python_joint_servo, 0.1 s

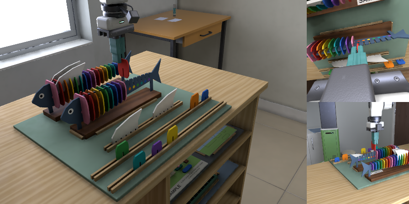R joints -74 75 98 67 -79 -77 -18, 787 325 974, 0 0 -100, 37 -93 0, 3. Torso joints 582. Camera 25 604 1259, 78 -40 -48, -47 -88 -2
arm.servo_j([-1.284, 1.304, 1.711, 1.175, -1.373, -1.343, -0.308])
arm.gripper.move(0.003)
torso.move(0.582)

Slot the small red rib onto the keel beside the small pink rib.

arm.servo_j([-1.283, 1.296, 1.713, 1.168, -1.368, -1.338, -0.303])
arm.gripper.move(0.000)
